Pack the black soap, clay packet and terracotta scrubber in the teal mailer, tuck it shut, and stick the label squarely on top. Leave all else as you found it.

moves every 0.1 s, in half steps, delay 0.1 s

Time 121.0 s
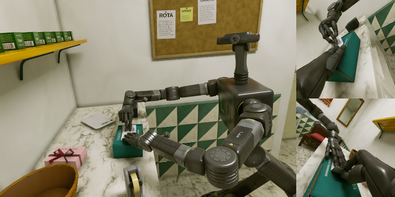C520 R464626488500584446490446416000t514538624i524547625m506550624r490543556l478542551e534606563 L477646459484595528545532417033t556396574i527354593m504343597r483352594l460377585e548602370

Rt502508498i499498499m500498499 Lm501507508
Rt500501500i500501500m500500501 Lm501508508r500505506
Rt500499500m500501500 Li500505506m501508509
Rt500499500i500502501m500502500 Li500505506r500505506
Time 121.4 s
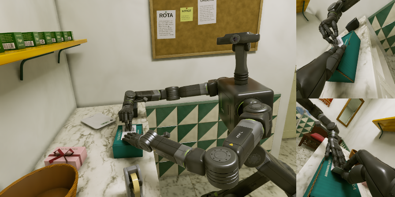C520 R464626488500584446490446416000t513537625i523547625m506551625r490543556l478542551e534606563 L477646459483594528545533417032t556396574i527354594m504344598r483353595l460377585e548602370

Rt501498499i500503501m500503499 Li500505506m501508509r500506506
Rt501498499i501505501m500504500 Li500505506m501507508
Rt502492500i500513501m500509501r500499504l501498502 Li501506506m501508509r500506507
Rt503486500i501519501m500514501l500499503 Li501505505
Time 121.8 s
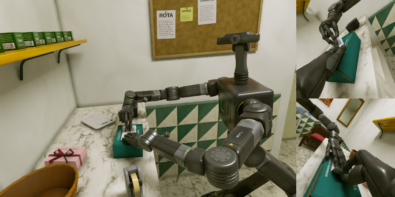C520 R464626488500584446490446416002t513534624i523548625m506554624r490543556l478542551e534607563 L476645459483594529545533417031t556396574i527356596m504345599r482354596l460378585e548602370

Rt503485499i500513499r500498507l501498506 Li501505505m501508509r500506507
Rt504488499i500511499m501508500r500499504 Li500505505m501508509
Rt504491499l500500503 Lm500509509r499506506
Rt504493500r500500502l500500502 Li500505505m500509510r499506506
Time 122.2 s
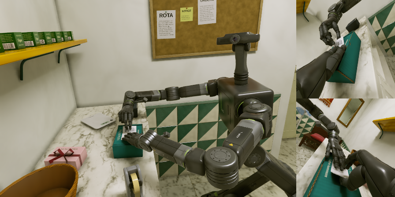C520 R464626487500584446490446416030t513522623i523566625m506567625r490541562l479540557e534607563 L476645459483594529545533417030t556396574i527357596m505345600r483355597l460378585e548602370

R502496514t504494500l500500502 Li500505506r499506506
R502498525t504495501r500500502 Li500505506r499506506
R502498537t504496501r500500502e504492520 Lm500509510
R500496544t503496501
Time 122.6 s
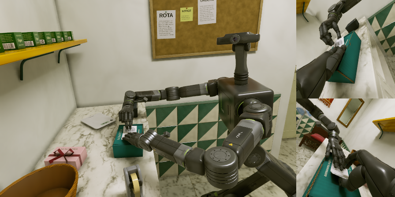C520 R464626489501584445491446417032t516521623i523568625m507568625r490541564l478540559e534607564 L477645460483594529544533417030t556396574i528356597m505345601r483355597l460378585e548602370

R499488553t501495501 Li499505506
R499478561r500499501 Li498505506m498509509
R500464570t498503501 Li498505505r498506507
R500450582t497507500 Li498504504m498509509
